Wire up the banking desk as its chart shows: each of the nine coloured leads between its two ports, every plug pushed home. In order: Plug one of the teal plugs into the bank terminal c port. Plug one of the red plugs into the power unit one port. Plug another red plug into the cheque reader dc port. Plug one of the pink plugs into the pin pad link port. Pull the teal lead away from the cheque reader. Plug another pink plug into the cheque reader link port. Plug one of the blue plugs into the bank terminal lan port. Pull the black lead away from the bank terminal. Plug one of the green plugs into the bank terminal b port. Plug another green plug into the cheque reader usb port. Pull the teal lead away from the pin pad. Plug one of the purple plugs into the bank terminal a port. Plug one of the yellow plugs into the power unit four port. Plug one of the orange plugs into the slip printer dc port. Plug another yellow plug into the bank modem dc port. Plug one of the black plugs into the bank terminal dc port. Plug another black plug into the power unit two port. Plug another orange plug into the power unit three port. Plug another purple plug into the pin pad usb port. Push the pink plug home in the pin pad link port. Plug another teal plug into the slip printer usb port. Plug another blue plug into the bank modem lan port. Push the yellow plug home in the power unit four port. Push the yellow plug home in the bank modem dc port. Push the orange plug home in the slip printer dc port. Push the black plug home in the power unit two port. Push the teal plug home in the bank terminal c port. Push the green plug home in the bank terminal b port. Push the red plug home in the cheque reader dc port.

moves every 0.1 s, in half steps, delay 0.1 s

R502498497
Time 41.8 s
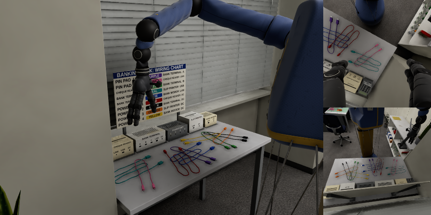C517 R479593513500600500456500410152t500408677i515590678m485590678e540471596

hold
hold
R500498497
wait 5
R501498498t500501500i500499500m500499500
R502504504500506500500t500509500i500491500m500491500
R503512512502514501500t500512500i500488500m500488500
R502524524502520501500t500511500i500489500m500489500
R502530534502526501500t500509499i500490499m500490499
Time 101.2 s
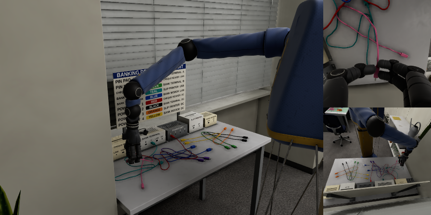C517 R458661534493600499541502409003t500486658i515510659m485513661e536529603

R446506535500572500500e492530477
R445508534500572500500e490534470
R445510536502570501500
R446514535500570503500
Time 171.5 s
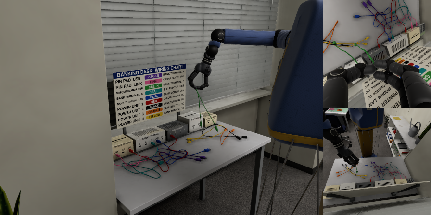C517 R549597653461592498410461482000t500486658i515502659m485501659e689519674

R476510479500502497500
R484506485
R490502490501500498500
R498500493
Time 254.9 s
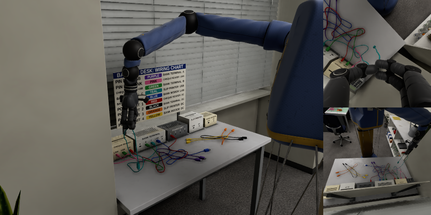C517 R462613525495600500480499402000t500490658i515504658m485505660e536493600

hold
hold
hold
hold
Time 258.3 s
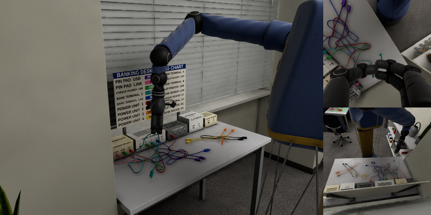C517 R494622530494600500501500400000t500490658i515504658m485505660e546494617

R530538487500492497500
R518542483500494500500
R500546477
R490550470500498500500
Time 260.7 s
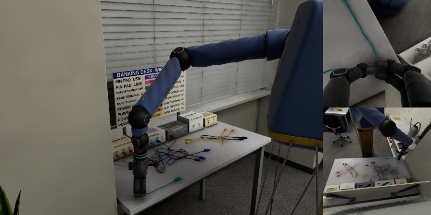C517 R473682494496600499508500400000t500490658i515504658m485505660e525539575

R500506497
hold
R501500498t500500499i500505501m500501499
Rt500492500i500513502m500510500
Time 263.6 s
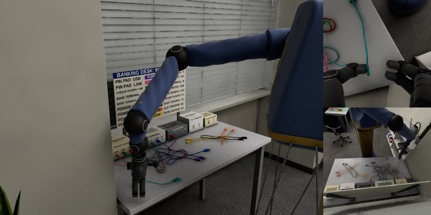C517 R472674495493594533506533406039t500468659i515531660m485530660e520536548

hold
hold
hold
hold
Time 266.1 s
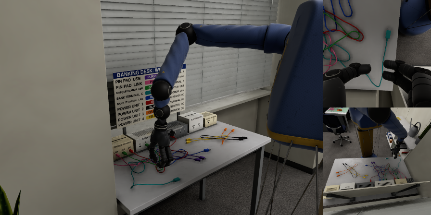C517 R495657520491600500563505423027t500474659i515524660m485524660e535507602

R579506574503432502500t500502499i500498499m500498499e551476578
R577506575500434503500t500501500i500500501m500500501e556478579
R579510574500434503500t500503500i500499500m500498500e560482580
R579512574499432504500t500501500i500500501m500500501e566488579
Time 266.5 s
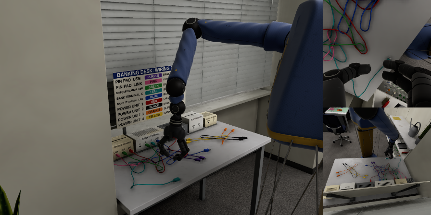C517 R512658536489599496592509463026t500474658i515523660m485523659e545501618

R578512573499432504500t500501500
R577512575499432504500
R576516575498432503500e583498582
R577518575498432503500e582498574
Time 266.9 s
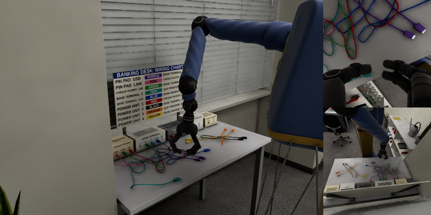C517 R528661553489599490599512512025t500475658i515523660m485523660e560498635

R576518572498434503500e583498569
R573520570496436502500e589508571
R566520565496440502500e598528573
R560520557496448502500e605544573
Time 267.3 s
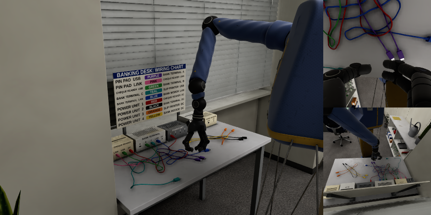C517 R545666569493598483581516557025t500475658i515523660m485523660e578498650

R551520548497456500500e599552564
R537516538499464502500e578546546
R528514526500472500500e562542534
R518508516500482500500e543530522
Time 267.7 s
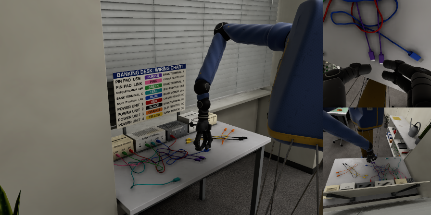C517 R556670580498598479557519580025t500475658i515523660m485523660e598508663

R511504508500492500500e529518514
Re515512506
hold
hold
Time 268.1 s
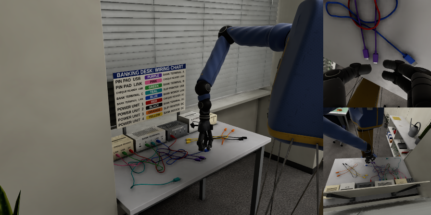C517 R559672583499598478550519585025t500475658i515523660m485523660e604512666

hold
R502498497500498500500
hold
hold
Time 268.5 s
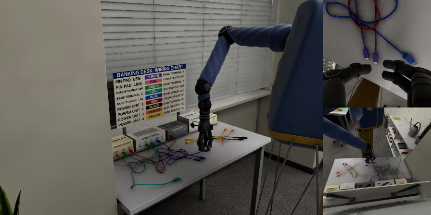C517 R559672583500598478550519585025t500475658i515523660m485523660e604512666

hold
hold
R500496497
hold
R500498497
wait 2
R495506496502500501500e502514501
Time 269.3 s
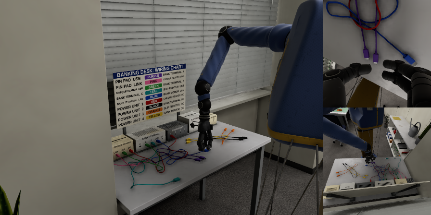C517 R558672583500598478549519585025t500475658i515523660m485523660e604512666

R488514496503498502500
R480528497504494505500
R474536498502492507500
R481540498
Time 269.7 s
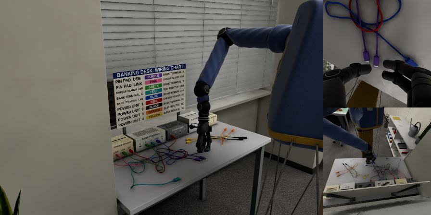C517 R556675582498598480547519586025t500475658i515523660m485523660e601515665

R491534498502498504500e556596519
R500526497e569598524
R505518504e549566514
R500508500e519528504
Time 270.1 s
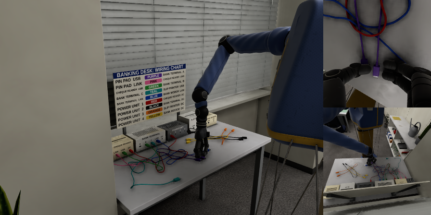C517 R553683582497598480544519588024t500475658i515522659m485523660e607529667

Rt500504501i500497501m500495500
hold
Ri500497502
Rt500497501i500497502m500496501
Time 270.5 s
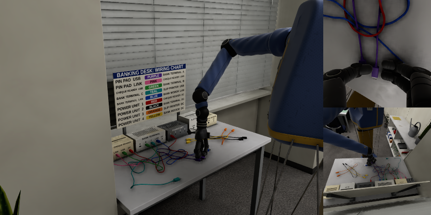C517 R553684582496598481544519588017t500479658i515518658m485519660e609532667

Ri500497502m500496501
Ri500497502m500496501
Ri500497501m500495500
Ri500497501m500495500
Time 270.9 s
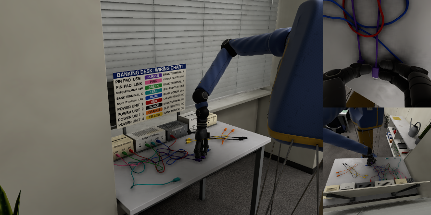C517 R553684583496598481545519588015t500476659i515514659m485514660e609532668

Ri500497501m500495500
Ri500497501m500501500
Ri500497501m500501500
Ri500497501
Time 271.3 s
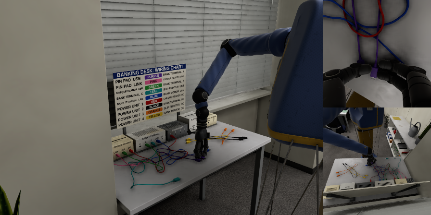C517 R553684583496598482545518588013t500476659i515511659m485510660e608532667

Ri500497501
Ri500496501
Rt500506499i500499500m500497499
hold
Rt500507499
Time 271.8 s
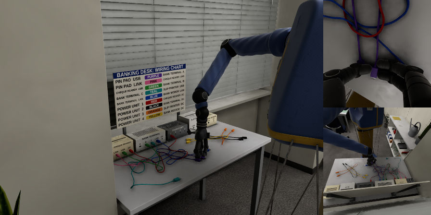C517 R553684583496598482544518588010t500476658i515508659m485511660e608532667

Rm500496499
Ri500499500
Rt500506498m500495498
Ri500498499m500494498
R501498496
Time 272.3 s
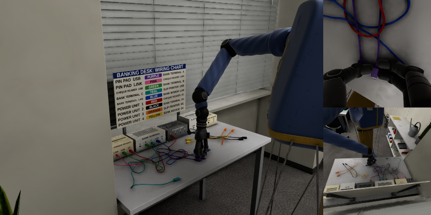C517 R553684583496598481544519588009t500479659i515509659m485512660e608532667

R502488497t500507497i500497499m500493497e516506505
R502470497e533512510
R501450498t500508497i500495498m500492496e535494514
R498436499500504500500
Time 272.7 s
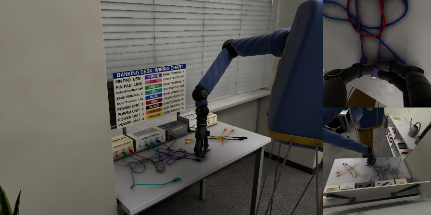C517 R553680583496598481544519588008t500480659i515509660m485512661e612533668

R491430498500512500500
R478438499500526500500t500509495i500494496m500490495
R467450500500544500500
R456462502500556500500t500510495i500493496m500489495
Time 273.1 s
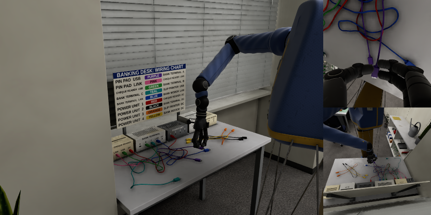C517 R550667583493598481556519580007t500481659i515509660m485512662e616527670

R450470503502564501500e491494498
R449476502502568501500t500511495i500492496m500488494e477496490
R447480500502570501500e473502490
R447484500502570501500t500512494i500491495m500487493e468506489
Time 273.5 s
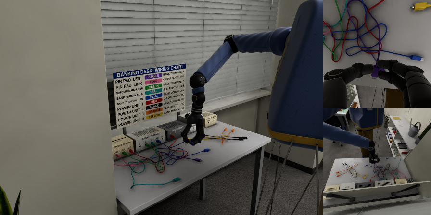C517 R539661584485598487587519545007t500481659i515509661m485512662e613525670

R448486503502570501500e462502487
R446488502502570501500t500513493i500490494m500486493
R446490502503570500500
R447492500503570500500t500514492i500489493m500485492
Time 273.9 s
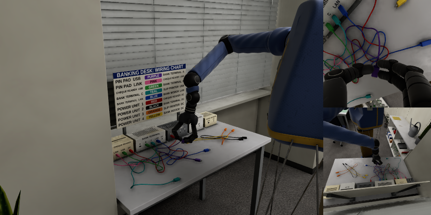C517 R527659585481598497598519495007t500481659i515509661m485512662e604526666

R446492502502570501500
R446494502502570501500t500515491i500488493e436502465
R446496502503568500500
R444498501503570500500t500516491m500484491e425496454
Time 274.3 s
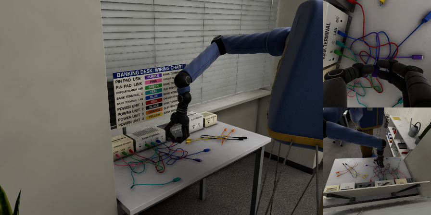C517 R515658587482598508583519447007t500481659i515509661m485512662e591527660

R446502502503570500500e428494453
R443502502503570500500t500517490i500487492m500483490
R446504502501570498500e439510454
R446506502501570498500e436500449
